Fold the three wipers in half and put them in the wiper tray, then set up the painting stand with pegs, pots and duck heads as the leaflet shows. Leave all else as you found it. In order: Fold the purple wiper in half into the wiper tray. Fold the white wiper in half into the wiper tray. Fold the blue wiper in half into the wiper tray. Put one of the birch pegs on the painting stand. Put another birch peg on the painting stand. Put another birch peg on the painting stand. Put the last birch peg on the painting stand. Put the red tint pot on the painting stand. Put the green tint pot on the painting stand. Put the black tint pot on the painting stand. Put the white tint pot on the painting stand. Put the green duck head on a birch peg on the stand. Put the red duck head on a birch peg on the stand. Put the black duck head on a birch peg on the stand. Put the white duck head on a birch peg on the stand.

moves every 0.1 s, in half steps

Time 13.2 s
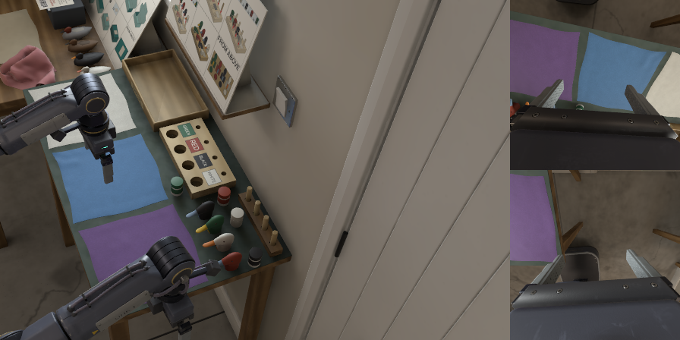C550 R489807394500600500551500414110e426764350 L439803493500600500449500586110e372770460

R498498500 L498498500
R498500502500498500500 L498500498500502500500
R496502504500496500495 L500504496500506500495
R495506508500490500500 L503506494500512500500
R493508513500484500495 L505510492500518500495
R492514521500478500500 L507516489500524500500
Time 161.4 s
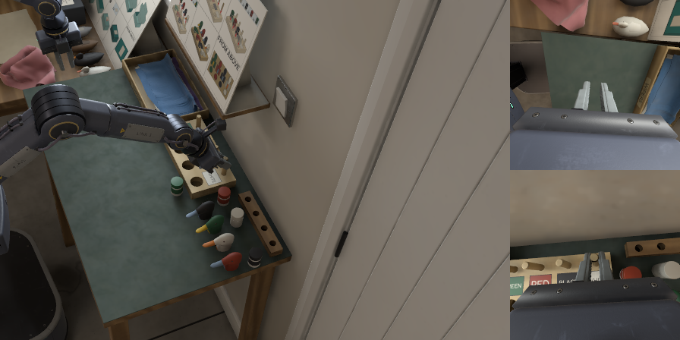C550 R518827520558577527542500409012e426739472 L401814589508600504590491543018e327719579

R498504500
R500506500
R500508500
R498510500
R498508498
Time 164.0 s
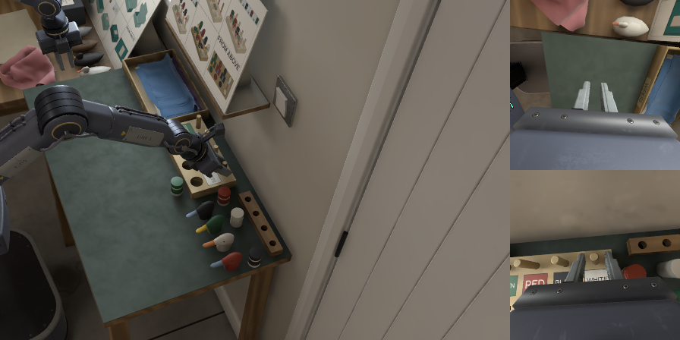C550 R517830520558577527542500409034e427740473 L401814589508600504590491543018e327719579

R479470490
R477466489
R477468489
R481474492
R487480495
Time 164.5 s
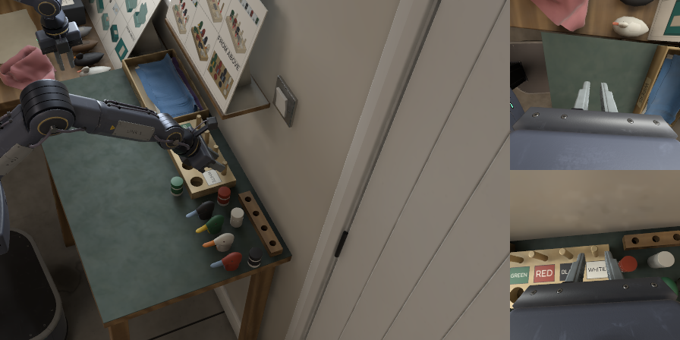C550 R512823517558577527542500409034e421733470 L401814589508600504590491543018e327719579

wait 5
R498498498
hold
hold
hold
R501500490498500504500
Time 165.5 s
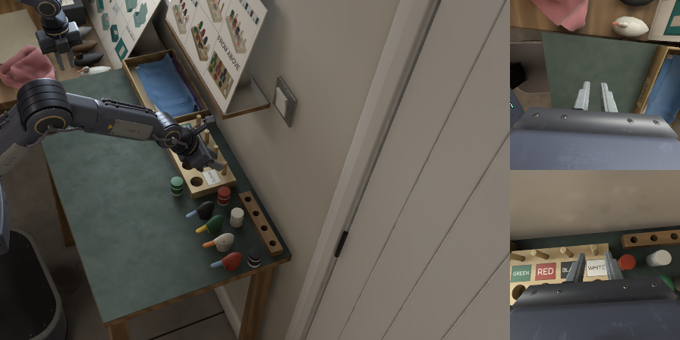C550 R511822517558577527542500409034e421733469 L401814589508600504590491543018e327719579

R502502480497500508506
R504504462495500513500
R504508448492500519500
R507512438489500523500
R507516436489500523506
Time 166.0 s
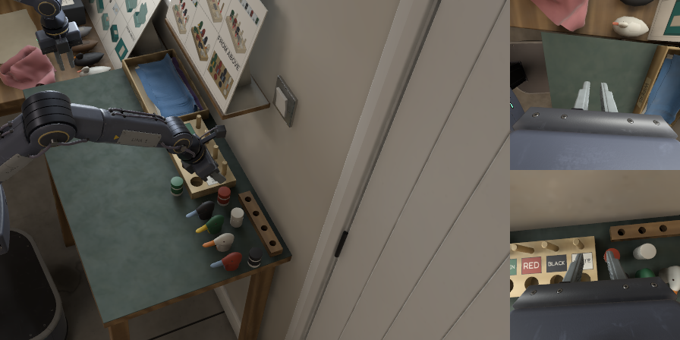C550 R513824506547585522542500409040e424735462 L401814589508600504590491543018e327719579

R509524453490500519500
R511528473495500511500e527530491
R513530491497500506500
R512530497
R510526505
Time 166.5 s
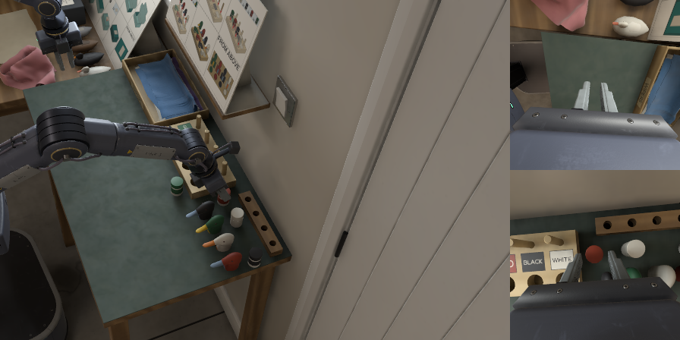C550 R516832500538591518542500409046e430742460 L401814589508600504590491543018e327719579

R508522505
R506514503
R504508500
hold
hold
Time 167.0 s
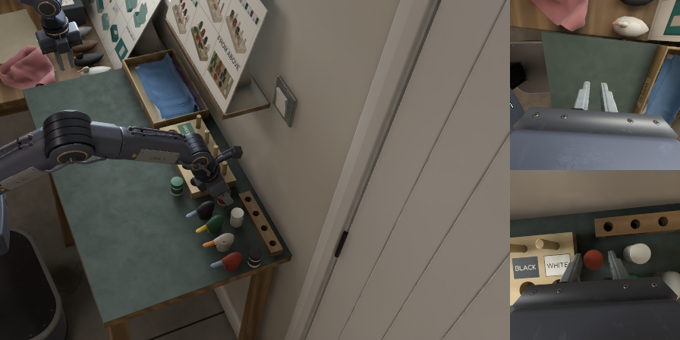C550 R518835500538591518542500409046e432745461 L401814589508600504590491543018e327719579

hold
R498498502500500500496
hold
R498498500
R498498498500500500496
hold
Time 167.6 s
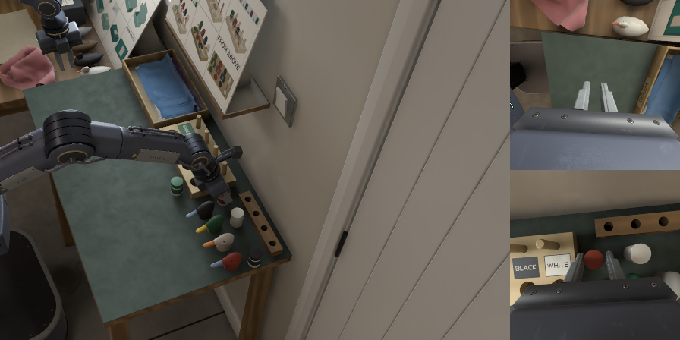C550 R518835500538591518542500409038e433745461 L401814589508600504590491543018e327719579

R498498500500500500496
hold
R498498500500500500496
hold
R498498500500500500496
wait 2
R498492500
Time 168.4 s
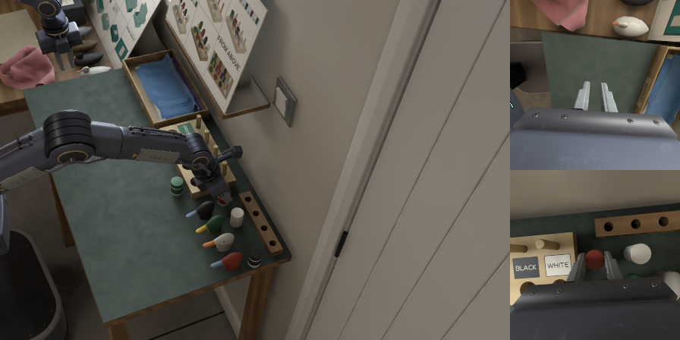C550 R518835500538591518542500409032e433745461 L401814589508600504590491543018e327719579

R498486500
R498474500
R498464500500498498500
R498454500
R496450502
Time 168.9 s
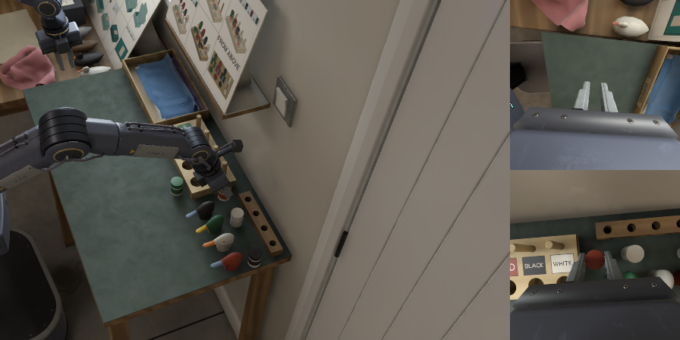C550 R518829500538591518543500410032e430742460 L401814589508600504590491543018e327719579

R489452505
R481456510
R461470522
R444480536
R431490547
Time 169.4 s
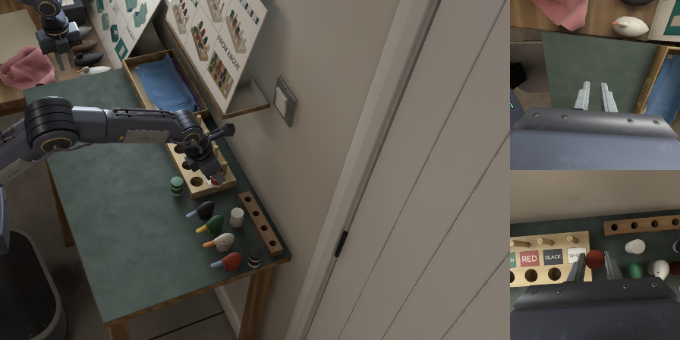C550 R511820505539590518543500410032e424735461 L401814589508600504590491543018e327719579

R428494553
R435496563
R444498570
R449500577
R451502579
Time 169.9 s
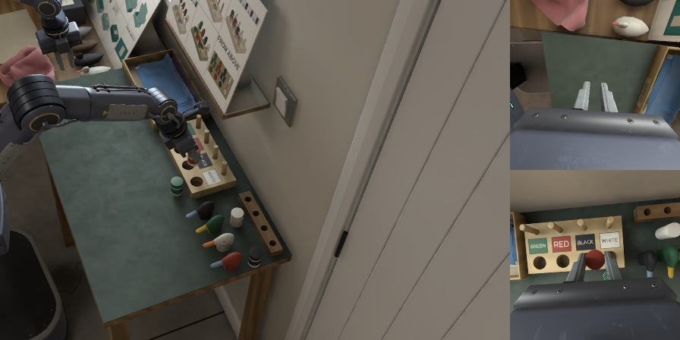C550 R495819522538591518543500410032e417729470 L401814589508600504590491543018e327719579

R455502578
R460504570
R470508553
R480514534
R490518515
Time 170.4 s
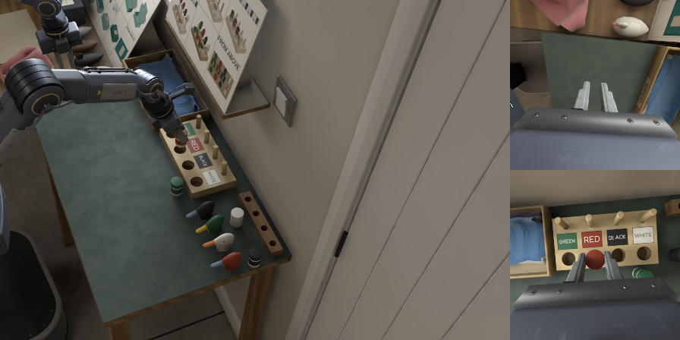C550 R486821538538591518543500410032e414730480 L401814590508600504590491543018e327719579

R493520505
R496520500
R498518500
R500514498
R500506498
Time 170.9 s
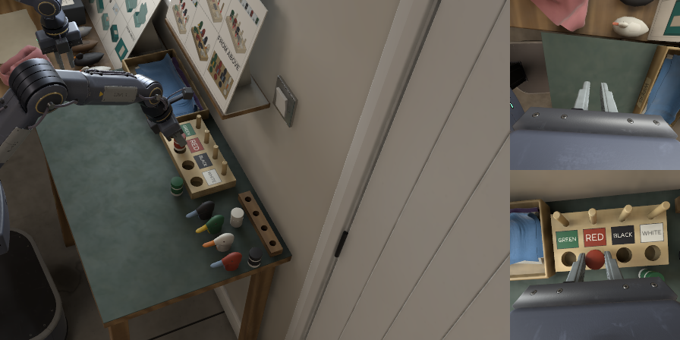C550 R486827539538591518543500410032e415732482 L401814589508600504590491543018e327719579

hold
R498498498
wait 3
R498500498
R498502498
R498504498
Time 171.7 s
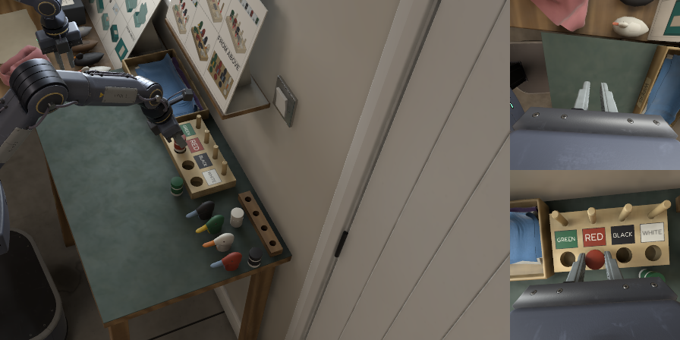C550 R486827539538591518543500410032e415732482 L401814589508600504590491543018e327719579

R498506498
R498508498
R498508498
R500508498
R500510500
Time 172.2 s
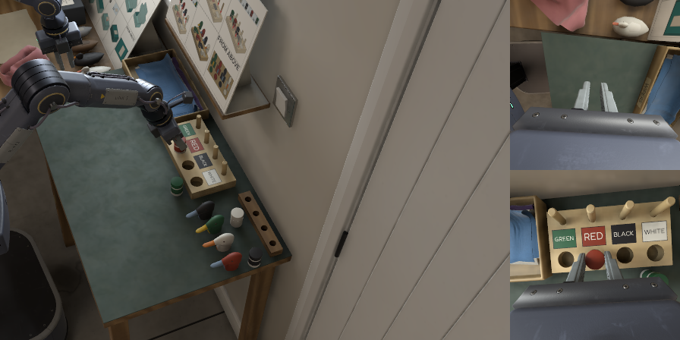C550 R486830539538591518543500410032e416733483 L401814589508600504590491543018e327719579

R498510500
R498510500
R498510498
R498510498
R498508498
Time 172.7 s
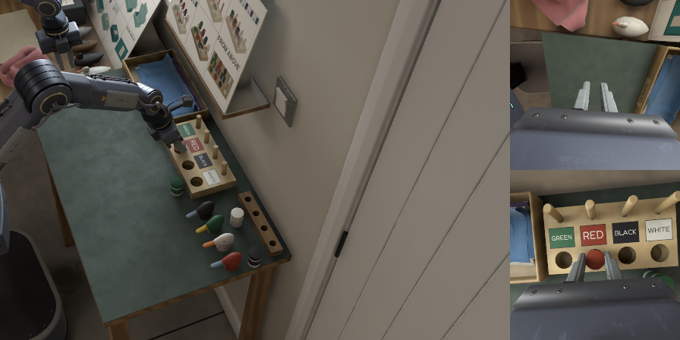C550 R486833539538591518543500410032e417734484 L401814589508600504590491543018e327719579

R498506500
R500504500
R498504500
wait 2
R500498498
hold
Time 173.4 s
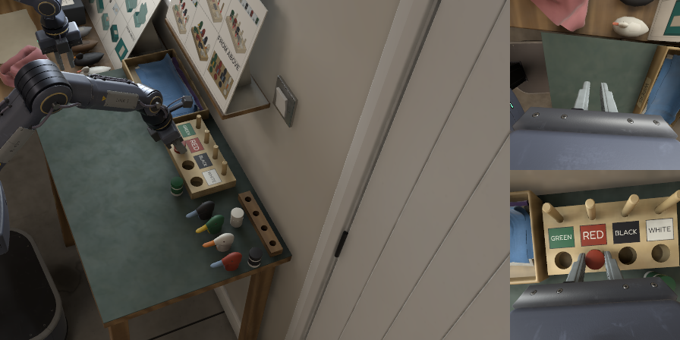C550 R486833539539591518543500410032e417734485 L401814589508600504590491543018e327719579

hold
hold
R498498500500500500514
hold
hold
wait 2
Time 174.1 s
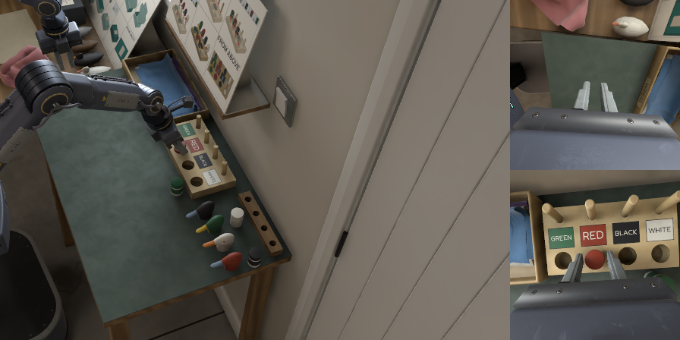C550 R486833539538591518543500410046e417734485 L401814589508600504590491543018e327719579

hold
hold
R496498498
R494496497
R492486495
R489476495
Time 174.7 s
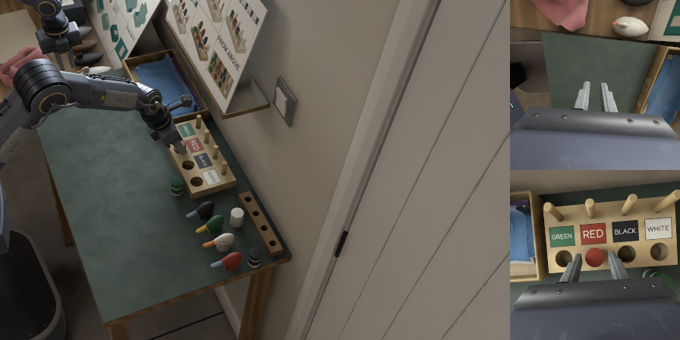C550 R485832538538591518543500410046e416734484 L401814589508600504590491543018e327719579

R487470495
R487470495
R489474495
R492480495
R496488496
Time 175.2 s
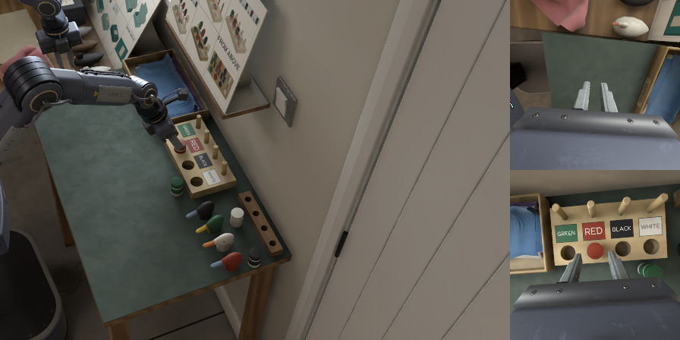C550 R483826537538591518543500410046e413730481 L401814589508600504590491543018e327719579

hold
hold
R497500492
R498498482
R498498462
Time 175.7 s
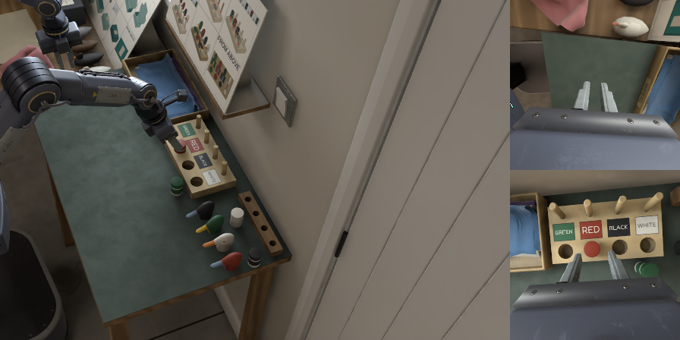C550 R482825535538591518543500410046e412729480 L401814590508600504590491543018e327719579

R498498447
R498498429
R496498421
R497500415
R499500419
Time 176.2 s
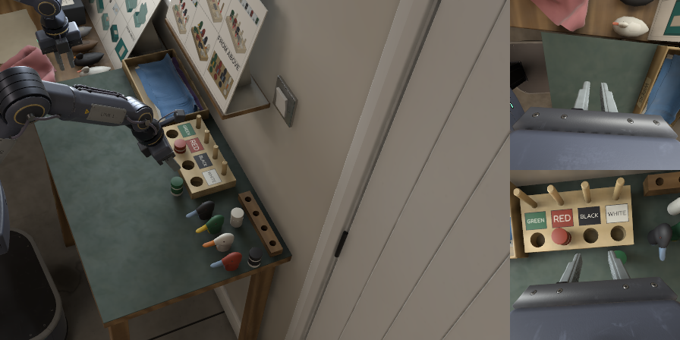C550 R482825516538591518543500410046e411725468 L401814589508600504590491543018e327719579

R500506430500502500500
R502510444
R506520464
R510524485
R510528497
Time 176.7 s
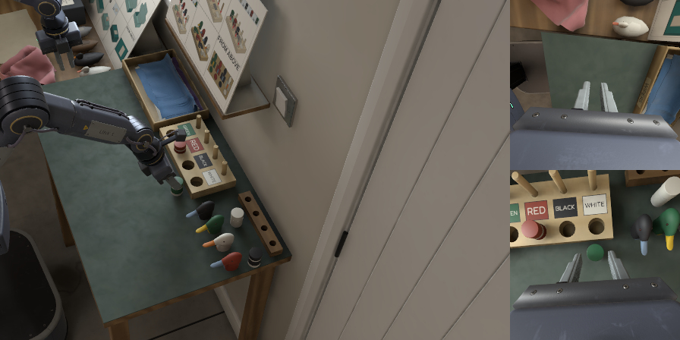C550 R484830506538591518542500409046e412725462 L401814589508600504590491543018e327719579

R510526503
R510522503
R506516503
R504512502
R502506500
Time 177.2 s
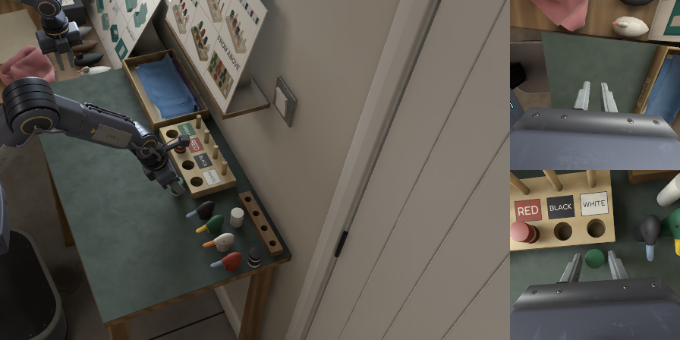C550 R486835507538591518542500409046e416728464 L401814589508600504590491543018e327719579

R500502500
hold
hold
hold
R498498498500500500496
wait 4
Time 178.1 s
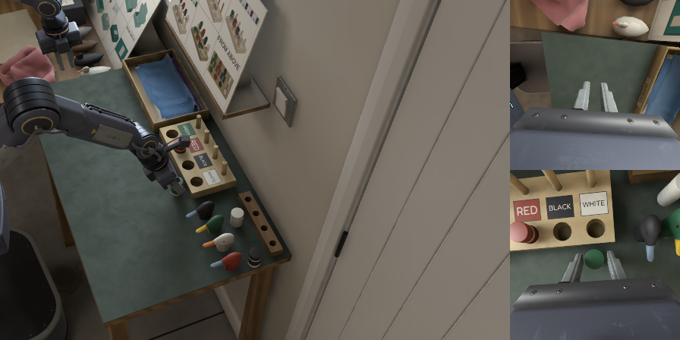C550 R486835506538591518542500409042e416728464 L401814589508600504590491543018e327719579

R498498500500500500496
hold
R498498500500500500496
hold
R500500500500500500496
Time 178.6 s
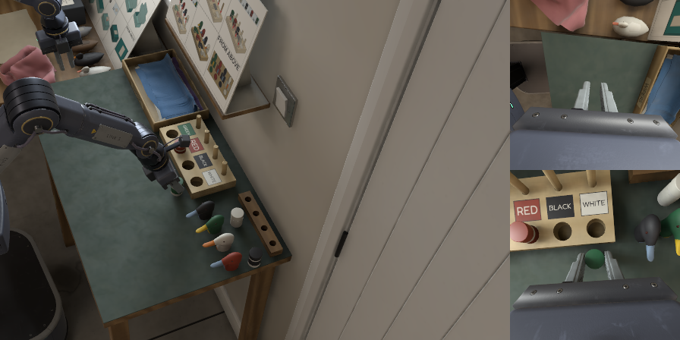C550 R486835506538591518542500409033e416728464 L401814589508600504590491543018e327719579

hold
R498500500500500500496
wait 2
R498494500
R498488500
R500476500
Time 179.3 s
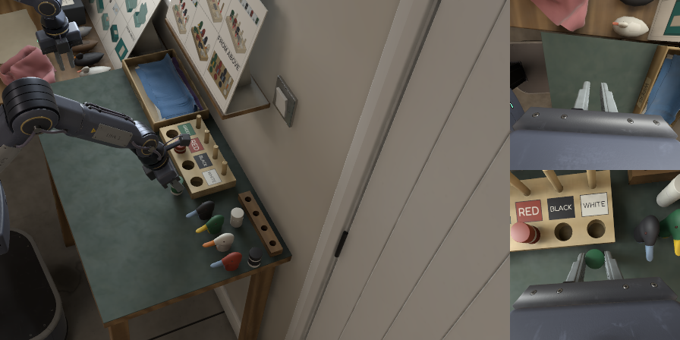C550 R486834507538591518542500409032e416728464 L401814589508600504590491543018e327719579

R498468498
R498458498
R498452500
R497450508
R494456515
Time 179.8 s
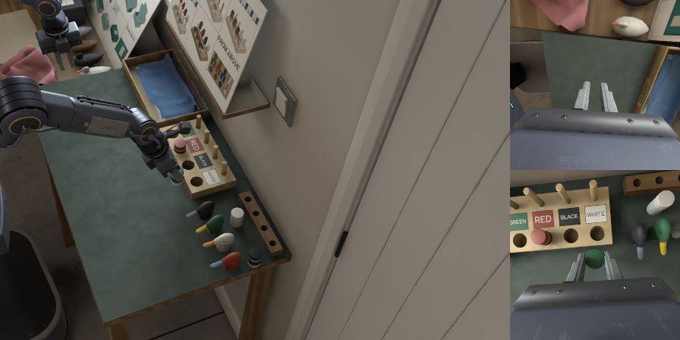C550 R486823507538591518542500409032e411724461 L401814589508600504590491543018e327719579

R490470535
R486480555
R482488572
R479492582500500498500
R481496586
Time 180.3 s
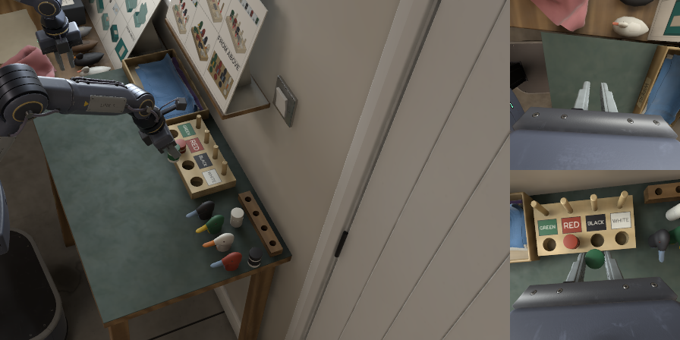C550 R482819524539591518542500409032e409724469 L401814589508600504590491543018e327719579

R481496586
R483498587
R487500585
R493502580
R498504574502498500500
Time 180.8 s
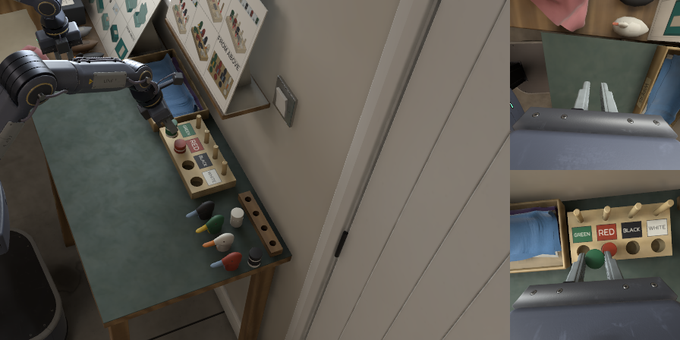C550 R479820547539591517542499409032e410728484 L401814590508600504590491543018e327719579

R500510552
R499516530
R498520514
R500520504
R498520498
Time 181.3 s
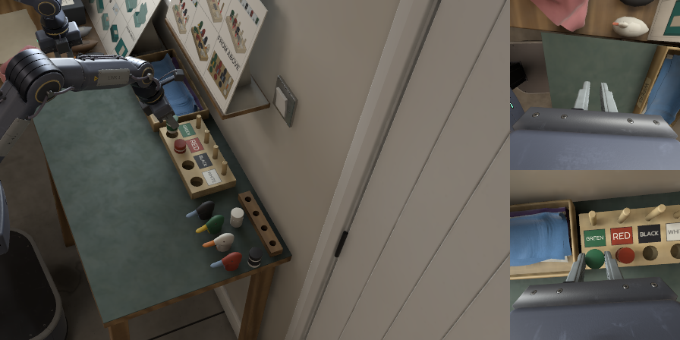C550 R479825553539590518543500410032e411733490 L401814590508600504590491543018e327719579

R498516498
R498510498
R500506498
hold
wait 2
R496500498
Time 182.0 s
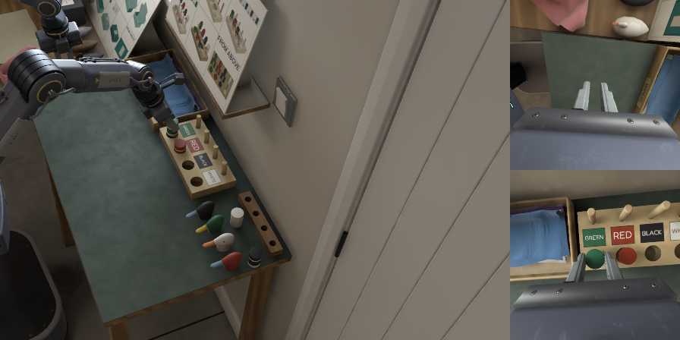C550 R479827553539590518543500410032e412734491 L401814590508600504590491543018e327719579

R496502498
R498502498
R498504500
R498506500
R498508498
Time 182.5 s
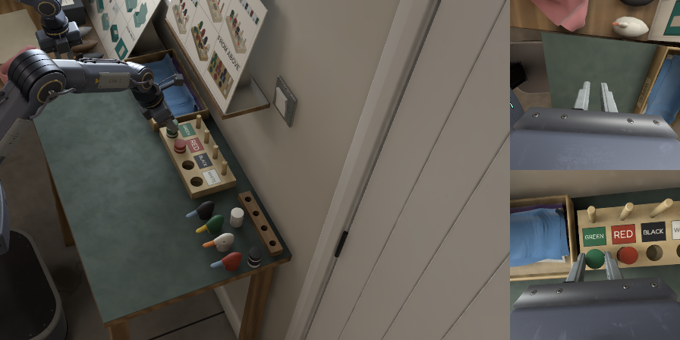C550 R479828553539590518543500410032e412734492 L401814590508600504590491543018e327719579

R498508498
R498508498
R498510498
R500510498
R500510498
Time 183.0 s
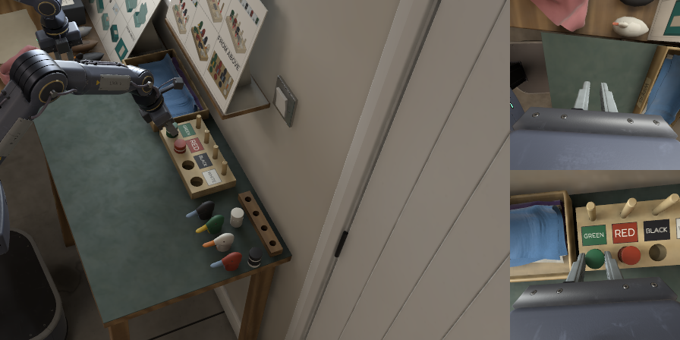C550 R479831553538590518543500410032e413735493 L401814590508600504590491543018e327719579

R498510498
R498510498
R498508500
R498504500
R498504498
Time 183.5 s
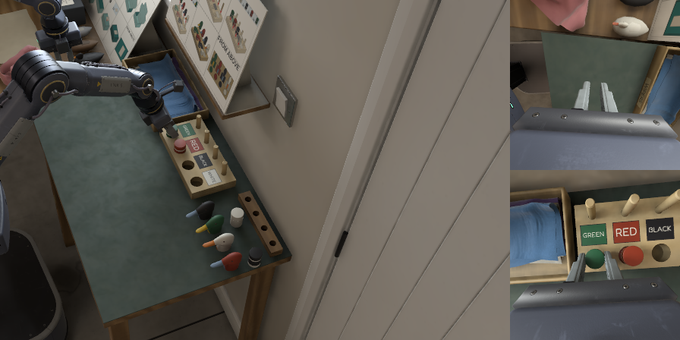C550 R479833553539590518543500410032e413736494 L401814589508600504590491543018e327719579

hold
R498506498
hold
R498498498500500500500
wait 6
R498498500500500500514
hold
